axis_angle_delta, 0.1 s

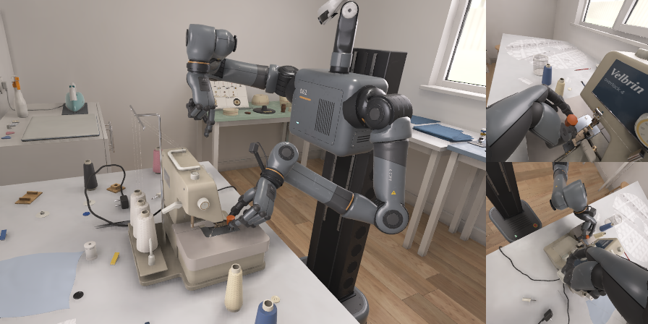R 520 -90 1068, 22 -52 -83, -16 82 -55, 0, tips 35 77 95, 30 110 121, 6 40 65, -13 38 60. L 510 171 864, 66 -30 -69, -27 -95 15, 7, tips 18 -31 123, 25 -62 125, 6 -45 64, -14 -43 56. Base. Camera 849 767 1312, -47 -79 -38, -87 49 6

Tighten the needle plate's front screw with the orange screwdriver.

right position: 0.1 0.0 0.0; thumb: 0.0 0.0 0.0; index: 0.0 0.0 0.0; middle: 0.0 0.0 0.0; ring: 0.0 0.0 0.0
left position: 0.0 0.1 -0.3; rotation: 0.00 0.06 -1.00 9.0; gripper: 0.0; thumb: 0.0 -1.2 -0.3; index: -0.1 1.1 -0.3; middle: 0.0 0.0 0.0; ring: 0.0 0.0 0.0
base: 0.0 0.0 0.0
